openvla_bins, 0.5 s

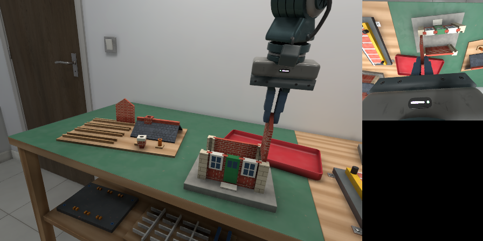R 197 -9 430, 1 88 48, -95 -15 29, 7. Camera 305, 5 -94 -33

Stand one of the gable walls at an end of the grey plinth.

128 138 131 128 128 128 18
